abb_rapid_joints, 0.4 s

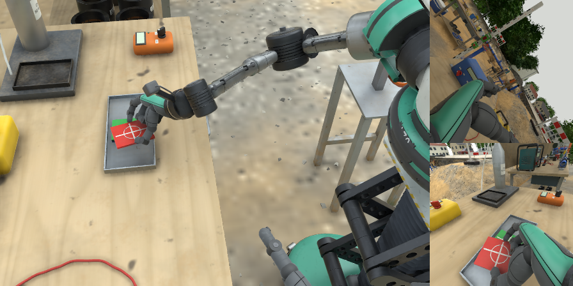R joints 60 37 -55 96 11 -90 128, 657 -223 919, 60 17 -78, 27 -96 -1, 39, tips 16 10 114, 15 84 114, 6 45 63, -11 43 56, -22 42 51. L joints 8 21 25 139 49 -50 89, 497 267 1161, 63 -76 15, -78 -63 6, 96, tips 15 12 123, 21 -106 124, 4 -106 125, -13 -107 122, -28 -104 102. Torso joints 229. Camera 554 507 1661, -8 -67 -74, -99 13 0
T_ROB_R: MoveAbsJ [60.5,36.7,-54.6,95.7,10.6,-90.4,128.5], vmax, fine, tool0;
T_ROB_R: g_MoveTo 38.8;
T_ROB_R: Set_thumb [15.6,10.4,113.9];
T_ROB_R: Set_index [14.9,83.7,114.0];
T_ROB_R: Set_middle [6.0,44.6,62.6];
T_ROB_R: Set_ring [-10.5,43.1,55.8];
T_ROB_R: Set_little [-22.1,42.1,50.9];
T_ROB_L: MoveAbsJ [8.0,21.1,24.6,138.9,48.8,-49.6,88.7], vmax, fine, tool0;
T_ROB_L: g_MoveTo 96.0;
T_ROB_L: Set_thumb [15.0,12.0,123.1];
T_ROB_L: Set_index [21.1,-105.6,124.2];
T_ROB_L: Set_middle [4.0,-106.2,125.3];
T_ROB_L: Set_ring [-12.6,-106.9,121.5];
T_ROB_L: Set_little [-28.1,-104.4,102.2];
Set_torso [228.8];

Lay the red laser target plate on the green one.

T_ROB_R: MoveAbsJ [61.1,33.2,-54.2,86.5,6.9,-94.9,135.2], vmax, fine, tool0;
T_ROB_R: g_MoveTo 23.2;
T_ROB_R: Set_thumb [15.4,17.6,113.4];
T_ROB_R: Set_index [15.8,76.3,113.3];
T_ROB_R: Set_middle [6.0,44.1,62.9];
T_ROB_R: Set_ring [-10.7,43.4,55.6];
T_ROB_R: Set_little [-21.7,42.0,50.9];
T_ROB_L: MoveAbsJ [7.9,21.0,24.6,138.9,48.8,-49.5,88.6], vmax, fine, tool0;
